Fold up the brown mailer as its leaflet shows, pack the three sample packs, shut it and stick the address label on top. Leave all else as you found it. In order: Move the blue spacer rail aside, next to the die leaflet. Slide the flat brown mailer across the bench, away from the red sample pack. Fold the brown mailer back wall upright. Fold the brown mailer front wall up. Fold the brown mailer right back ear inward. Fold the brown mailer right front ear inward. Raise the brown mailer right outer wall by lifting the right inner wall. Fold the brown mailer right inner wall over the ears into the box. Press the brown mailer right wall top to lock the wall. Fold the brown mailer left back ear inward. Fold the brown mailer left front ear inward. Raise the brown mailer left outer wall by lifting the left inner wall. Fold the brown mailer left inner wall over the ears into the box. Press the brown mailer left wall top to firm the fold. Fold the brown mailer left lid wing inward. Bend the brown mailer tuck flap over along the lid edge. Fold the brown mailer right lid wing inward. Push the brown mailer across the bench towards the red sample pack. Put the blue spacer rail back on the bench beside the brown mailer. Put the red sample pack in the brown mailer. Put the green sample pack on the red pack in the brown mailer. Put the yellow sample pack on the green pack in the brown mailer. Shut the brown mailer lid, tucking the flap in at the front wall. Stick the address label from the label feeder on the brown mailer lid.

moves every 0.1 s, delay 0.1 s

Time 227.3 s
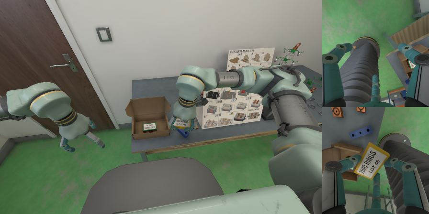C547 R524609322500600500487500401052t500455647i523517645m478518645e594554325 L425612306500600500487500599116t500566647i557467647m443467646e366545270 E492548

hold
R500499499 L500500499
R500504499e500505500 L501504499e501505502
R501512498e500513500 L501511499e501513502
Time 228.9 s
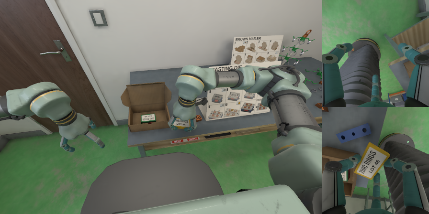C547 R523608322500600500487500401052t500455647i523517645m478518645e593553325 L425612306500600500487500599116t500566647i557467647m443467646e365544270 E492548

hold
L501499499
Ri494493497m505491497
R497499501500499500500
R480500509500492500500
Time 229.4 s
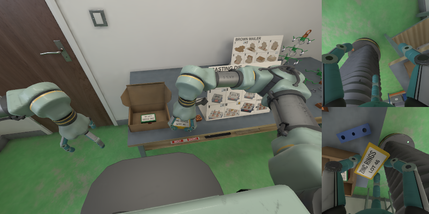C547 R523609322500600500487500401052t500455647i523518645m478517645e593554325 L425612306500600500487500599116t500566647i557467647m443467646e365545270 E492548

R460500518500484500500i495493498m506492497
R445500526501479500500
R440500529501480500500
R443503530501486500500
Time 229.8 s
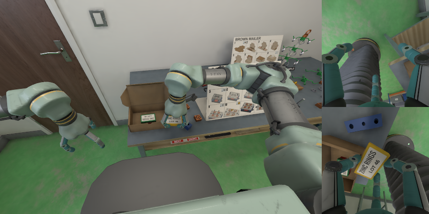C547 R513609327500600499501499400052t500455647i522518645m478518645e583552329 L425612306500600500487500599116t500566647i557467647m443467646e365545270 E492548

R447504531
R451506531
R455506530
R468504522
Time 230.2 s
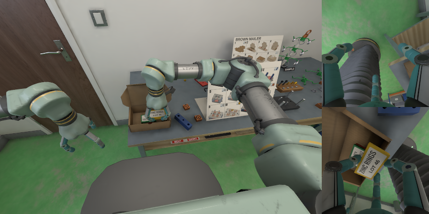C547 R494611338501600500514499401052t500455647i522518645m478518645e564551333 L425612306500600500487500599116t500566647i557467647m443467646e366545270 E492548

R484502511
R496500503
hold
hold
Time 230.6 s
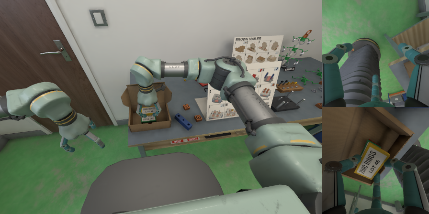C547 R486612344501600500514500401052t500455647i522518645m478518645e556551334 L425612306500600500487500599116t500566647i557467647m443467646e366545270 E492548

hold
hold
hold
R502499499
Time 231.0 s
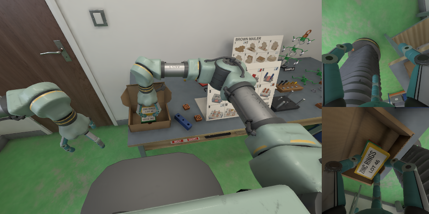C547 R486612344500600500513500401052t500455647i522518645m478518645e556552334 L425612306500600500487500599116t500566647i557467647m443467646e366545270 E492548

R503500499
hold
hold
hold
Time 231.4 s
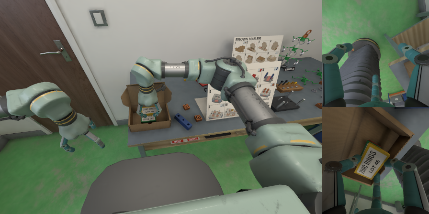C547 R486612344500600500513500401052t500455647i522518645m478518645e556552334 L425612306500600500487500599116t500566647i557467647m443467646e365545270 E492548

R501498499
hold
R500505502
R497518507
R496530509
R497536506
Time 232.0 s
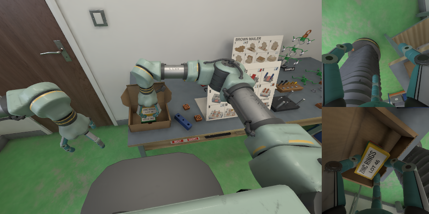C547 R486616345500600500513500401052t500455647i522518645m478518645e556553334 L425612306500600500487500599116t500566647i557467647m443467646e365545270 E492548

R499532502
R501524499
R501514499
hold
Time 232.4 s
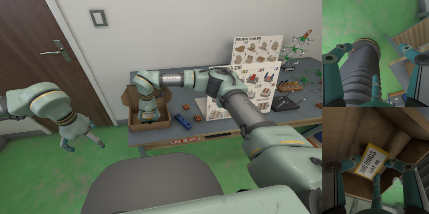C547 R485626346500600500514500401052t500455647i522518645m478518645e554560333 L425612306500600500487500599116t500566647i557467647m443467646e366545270 E492548

hold
R501501499
hold
hold
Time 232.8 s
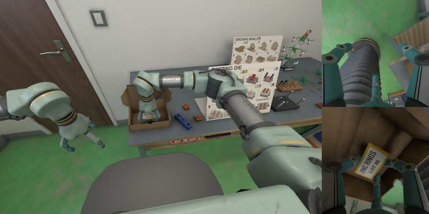C547 R485627347500600501513501401052t500455647i522518645m478518645e554561334 L425612306500600500487500599116t500566647i557467647m443467646e366545270 E492548

R501499499500500500500
hold
hold
R501499499
R501499499500500500500
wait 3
Rt500513498i494493497m506493497
Rt500506499i497497499m502496499
Rt500499500i501500500m499500500
Rt500498500i502501500m498501500
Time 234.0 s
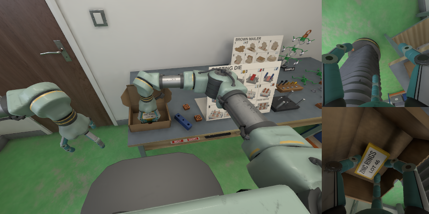C547 R485627347500600501513501401052t500455647i522518645m478518645e554561333 L425612306500600500487500599116t500566647i557467647m443467646e366545270 E492548

Rt500497500i503501500m497501500
Rt500497500i504501500m496501500
Rt500492500i514506501m486506501
Rt500485500i522510502m477510502
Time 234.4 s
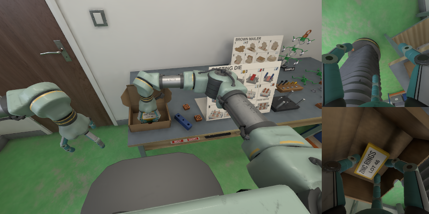C547 R485627347500600501513501401058t500452647i525519645m476520645e554561333 L425612306500600500487500599116t500566647i557467647m443467646e366545270 E492548

Rt500485500i523510501m476510501
Rt500492499
Rt500501500i509503500
Ri504501500m497501500
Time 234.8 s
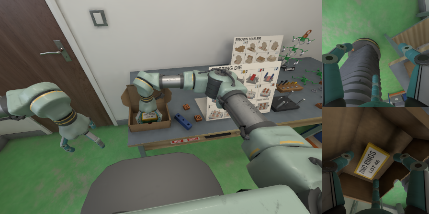C547 R485627346500600501513501401102t500436647i548529646m452530647e554561333 L425612306500600500487500599116t500566647i557467647m443467646e366545270 E492548

Rm498500500
hold
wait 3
R501487499499500500500
R502470498
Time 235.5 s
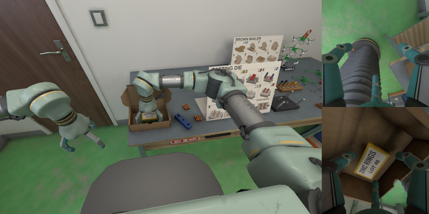C547 R485627346500600501513501401104t500440647i551530647m448530647e554561333 L425612306500600500487500599116t500566647i557467647m443467646e366545270 E492548

R509455491
R519450480
R537459473
R556472471
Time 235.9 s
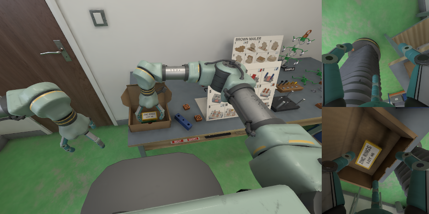C547 R488614343500600500513500401104t500440647i551530647m448530647e557554334 L425612306500600500487500599116t500566647i557467647m443467646e366545270 E492548

R572485480
R581492493
R585494504
R586495509
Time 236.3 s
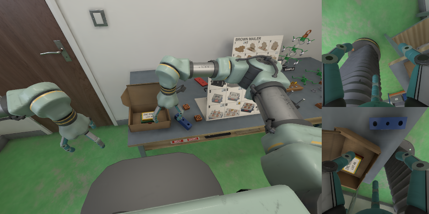C547 R511608338500600501513501401104t500440647i552530647m448530647e578549331 L425612306500600500487500599116t500566647i557467647m443467646e365545270 E492548

R569496508
R542497504
hold
hold
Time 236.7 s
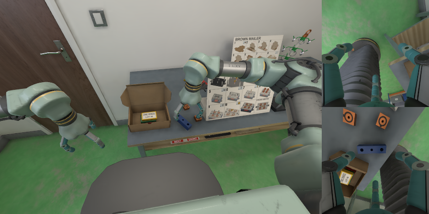C547 R532607340500600500513500401104t500440647i552530647m448530647e599547322 L425612306500600500487500599116t500566647i557467647m443467646e365545270 E492548

hold
R499499500500500500500
R500493501499498501500t500505500i496497500m504497500 L502494502500501500500t500493500i495503500m505503500
R500472506496493503500t500512500i490493500m510494500 L509477515498505497500t500486500i489506500m511506500
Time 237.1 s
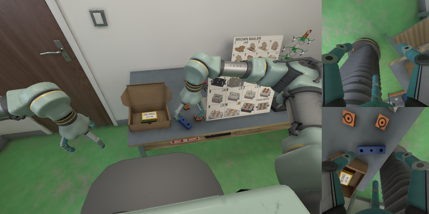C547 R533607340500600500513500401104t500440647i551530647m448530647e600547321 L425612306500600500487500599116t500566647i557467647m443467646e365545270 E492548

R499449512492487506500i490494500m511494500 L515458530496509495500i489506500m511506500
R498432516489483508500t500508500i489494500m511494500 L520444541494512493500i489506500m511506500
R497427518488481509500t500504500i489494500m510494500 L522439545493513492500i489506500m511506500
R493433520489482508500t500503500i490494500m510494500 L523437545493514492500t500497500i490506500m510506500
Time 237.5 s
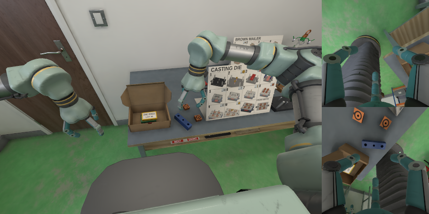C547 R532591344495599490528492404078t500452647i540523647m460523647e600540321 L430599316506600495497505600088t500553647i545474647m455474646e369539276 E492548

R488444524490483507500t500510500i496497500m504497500 L523438544494514491500t500495500i490506500m510506500
R477463532492487506500t500511500i496498500m504497500 L523442545494513492500t500492500i495503500m505503500
R468479539494490504500t500505499i493496499m506496499 L523450546494512492500t500488500i496503500m504503500
R462491544496492503500t500513496i480489493m520489493 L524466551495510494500t500488500i496502500m504502500
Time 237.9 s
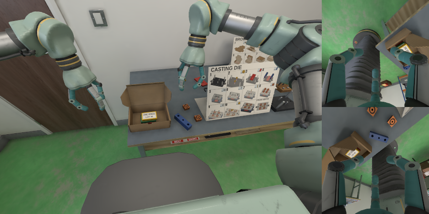C547 R527574353489597477546484412060t500462647i533519647m467519647e590528323 L437579331514598485513513598068t500546647i535480647m465480647e380528287 E492548

R462496544497493503500t500507498i493496498m507496498 L524482552497508495500t500497500i493504499m507504499
R466497539497494503500t500500501i505503502m496503502 L522492548498507496500t500488497i480512494m520512494
R471497533498495502500i511506504m490506504 L519496541499505497500t500494499i494503499m506503499
R475497527498496502500 L518496536499504497500t500499500i505497501m495497501
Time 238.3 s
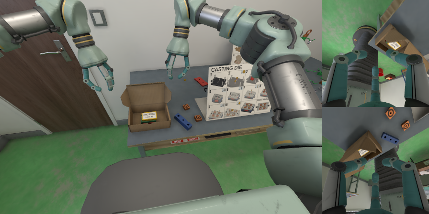C548 R514573367488595471553481417047t500467646i526515646m474515646e568525328 L445573348518596479524517596041t500534645i522487644m478487644e397522299 E492548

R483497518 L517497534499504498500m490494503
L517497534498504498500t500503501
L516498534498504498500
L514498526499503498500
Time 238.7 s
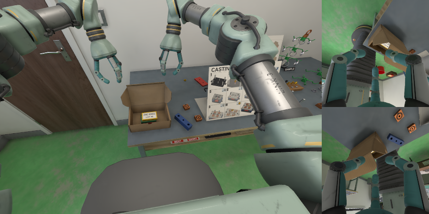C547 R509572374488594469556481419055t500464647i531518647m470518647e550525330 L451572360519595475529518594054t500536646i531482646m470482646e413522307 E492548

L509498514
hold
hold
hold
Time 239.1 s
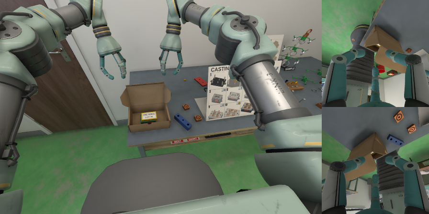C548 R509572374488594470556481419055t500464647i531518647m469518647e549525329 L454572366520594474531519593055t500536646i531482646m469482647e425523312 E492548

hold
hold
hold
hold
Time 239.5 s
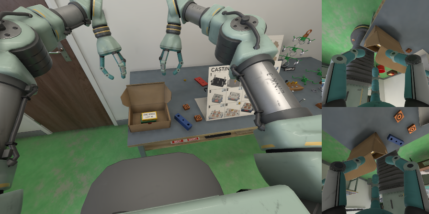C548 R509572374488594470556481419055t500464647i531518647m469518647e550525330 L454571366520595475531518593055t500536646i531482646m469482647e425523312 E492548

hold
R500500495 L500499496
R500500494 L501500495
hold
hold
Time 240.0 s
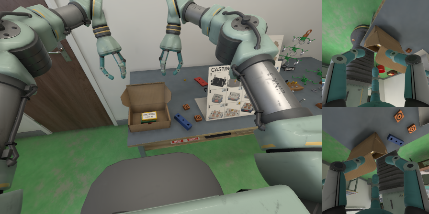C548 R509572373488595470556481419055t500464647i531518647m469518647e551525330 L454571366520595475531518593055t500536646i531482646m469482647e425523312 E492548

hold
L500499497
hold
R500500497 L500500497
R497509498 L503509499
R494519500 L507519502
R492527500 L510527503
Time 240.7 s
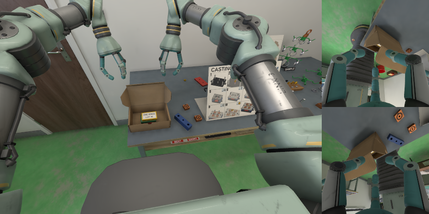C547 R508573373488595470556481419055t500464647i531518647m469518647e551525330 L454572366520595475531518593055t500536646i531482646m469482647e424523312 E492548

R492529499 L511529502
R495523490 L508523493
R499515481 L506515482
R503509474 L504508475
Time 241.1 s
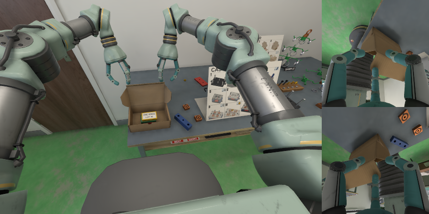C548 R506582373488594469556481419055t500464647i531518647m469518647e551531331 L457582367520594474532519593055t500536646i531482646m469482647e425529313 E492548

R504507471 L504507472
R504510472m499501500 L504510473
R504513475 L504513475
R503516478 L503515477
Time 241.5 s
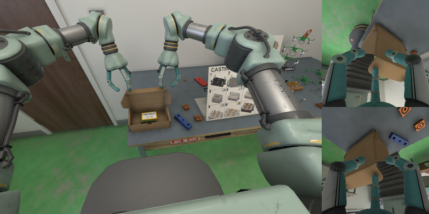C547 R506585365488595470556481419055t500464647i531518647m470518647e562533331 L458585359520595475531518593055t500536646i531482646m469482647e414530311 E492548

R503517480m499500500e516519501 L503517479
R502520484m499500500 L502519484
R502522489 L501521489
R500520494501503503500m499499500 L501519494502498498500
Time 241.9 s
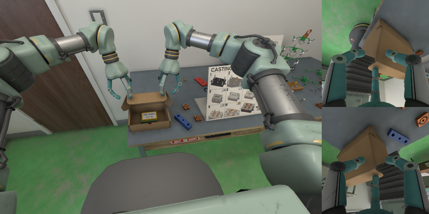C547 R507591359488594470556481419056t500464647i531518647m469519646e569538331 L459591352520595475531518593055t500536646i531482646m469482647e407534309 E492548

R499516496503506506500 L501515496504494495500
R498511497504509509500 L503510497506491492500
R496507495505511511500 L505506496507489490500m500501500
R495504494505513511500m502498501 L507504496508487490500
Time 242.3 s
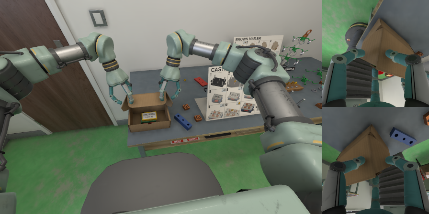C547 R507597357481594472552486416057t500464647i531518647m467519646e575545331 L460597351526594479527514595056t500536646i531482646m469481647e402540307 E492548

R494503494506515511500m502497501 L508503495508486491500
R492502493506516509500 L509502495508484493500
R491502493505516507500m502496500 L510501495507484495500
R493501495504512505500 L508500496505488497500
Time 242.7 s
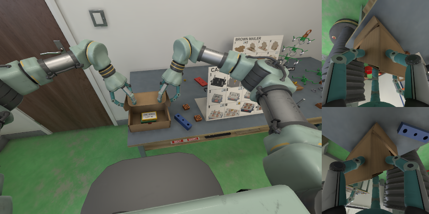C547 R505599356466592483539497408057t500464647i531518647m468520647e584552328 L463598350538592493513503599056t500536646i532482646m468482647e393546302 E492548

R495500497502507502500m502496499 Li499500501
Rm501495499
Rt500501500i499501500
Rt500502499 Li498500500
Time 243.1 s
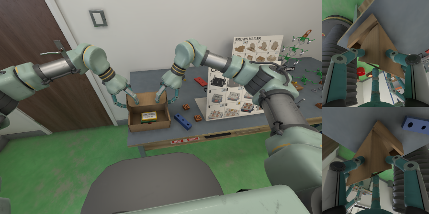C547 R503599355461591489530501404057t500463647i532517647m469520647e587555327 L465598350540592501502498600057t500536647i532482647m468482647e390548300 E492548

Rm500495499
R500502496504501501500i499501499m500494499 L501501496503499500500
R501505491512502502500 L502505490511498501500
R502509485519502503500t500502500 L504509483519497502500
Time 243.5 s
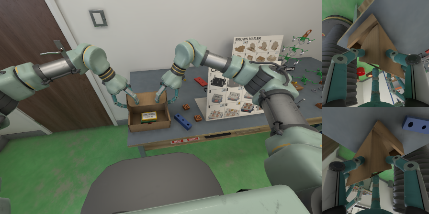C547 R503599355461591490529502404057t500463646i532518647m469519646e587555327 L465599350540592501502498600056t500536647i532482647m468482647e390548300 E492548

R502511481523502503500t500501500m501496500 L504511479523497503500
R502514479524500503500t500504499i494497499m506496499 L505513478524499504500i498500499
R502517479525498501500t500506499i493496499m507496499 L505516479524501505500
R504520481523496498500 L503519480522504508500
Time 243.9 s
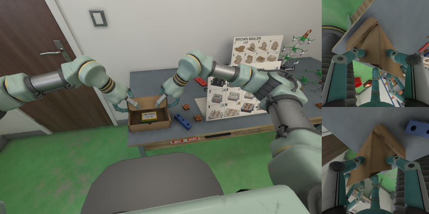C547 R503603351458590512527526407056t500463646i531518646m469517646e595559323 L466602345537590524499474597057t500537647i532482647m468482647e384551295 E492548

R509523483521495493500i496497499 L498522482517505513500t500498500
R511525486517493490500i498498499 L494524484513507515500
R513527488513491489500t500504499i501500500m503496498 L493525486510510514500i499500500
R512523491506491490500t500502500i502502501m501497499 L493522488504510510500i501500500
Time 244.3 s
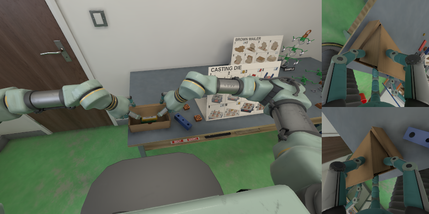C547 R505610346461586533534547418050t500465646i527515645m472517646e599562322 L465610340528586542509454588055t500536647i530482646m468482647e383553294 E492548

R510515493496493493500t500501500i502501501m500498500 L495514490495507505500
R507507495488497495500t500501500i502501501m500498500 L497506492487503501500
R506502496482499496500m500498500 L498500494482501498500t500498500
R504501496480500496500t500502499i502501500m500498499 L499500495480500497500
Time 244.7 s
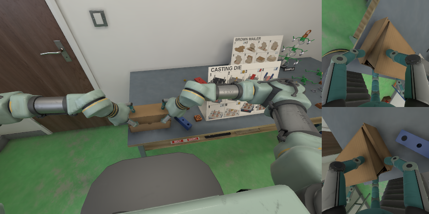C547 R508616343465589530545544422054t500463647i528516646m470518647e599563321 L463616336524589538521457588057t500537647i531482646m468482647e383554294 E492548

R503501497479500496500m500499500 L500501495480500497500
R501502497480500497500t500501500m500501500 L500502496480500497500t500498499
R501503497480500497500i502501500m499502500 L501502497481500497500
R500504498480500497500t500502500 L500503498481500497500
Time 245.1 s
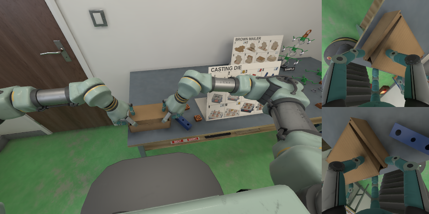C547 R510617341469595509547523415055t500462646i530517646m470516646e597561322 L463616334527595517520477595056t500536647i531482646m468482647e384553295 E492548

R500505498480500497500t500503500m499501500 L501504499481500497500
R499505499483500497500 L500504499483500497500t500501500
Rt500504499
R500502498495500499500
